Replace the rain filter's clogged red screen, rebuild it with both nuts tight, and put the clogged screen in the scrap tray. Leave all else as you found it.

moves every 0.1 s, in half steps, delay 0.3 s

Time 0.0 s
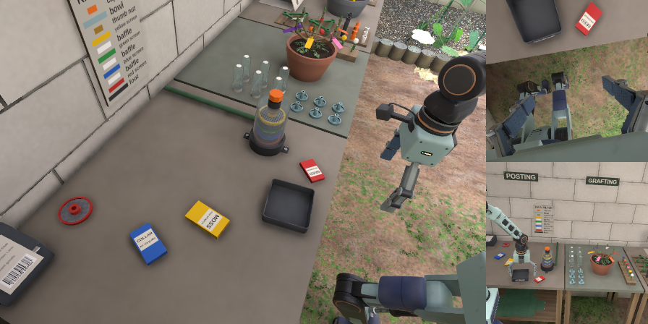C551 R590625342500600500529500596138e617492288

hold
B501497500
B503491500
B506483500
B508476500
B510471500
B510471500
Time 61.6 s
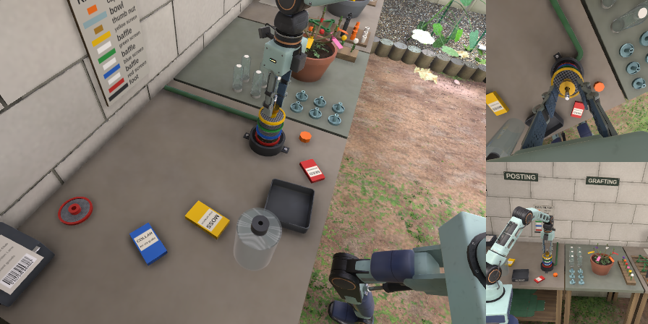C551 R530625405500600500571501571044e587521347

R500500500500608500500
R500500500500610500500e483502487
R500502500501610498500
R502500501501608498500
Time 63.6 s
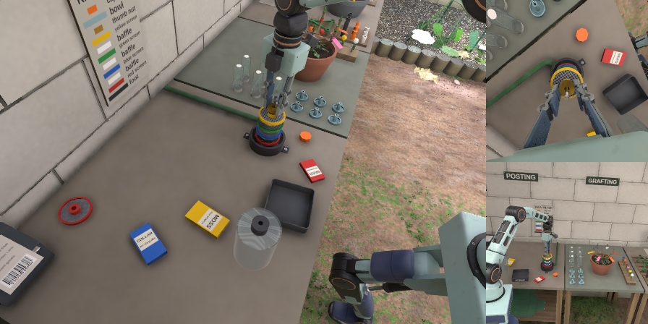C551 R530625404500600501581500441030e579521340

R499500502498390499500
R499500502498390499500
R500498500498390501500
R500498500499390502500
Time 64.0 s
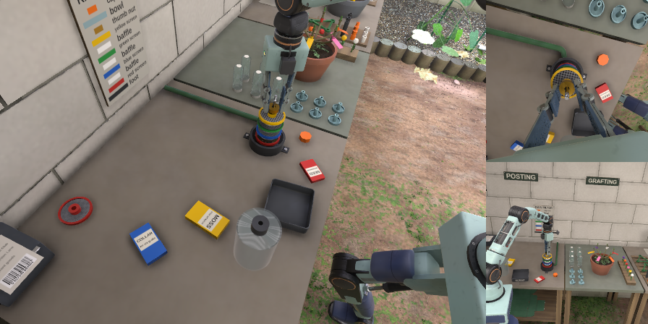C551 R530625404500600501598500520030e583521343

R498498499499390502500e527506524
R498498499498390499500
R498498499498390501500
R498498499498390501500
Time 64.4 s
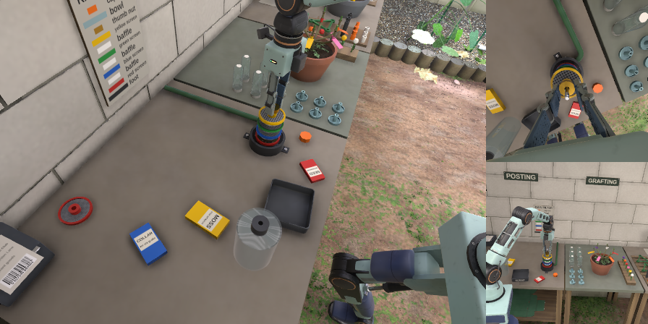C551 R530625404500600501551500586030e587521347

R498498499498388501500
R498496499498388499500
R498496499498390499500
R498496499498390499500
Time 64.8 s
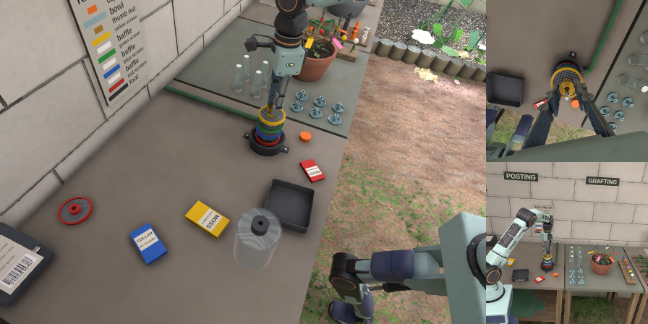C551 R530625405500600501471499596030e592523352

R498496499498390499500
R500502500498390501500e525516523
R500500500498390501500
R500500500499400502500
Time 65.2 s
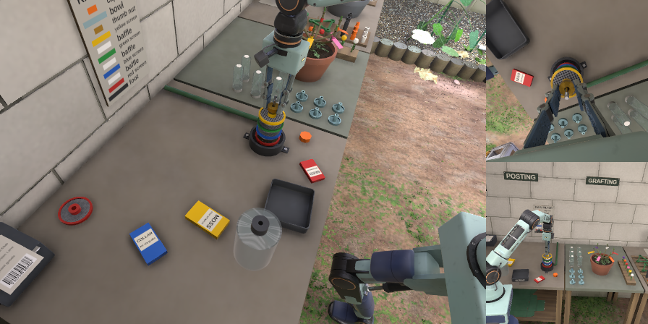C551 R530625405500600500409500542030e596525355

R501500498500436500500
R500500500
hold
hold
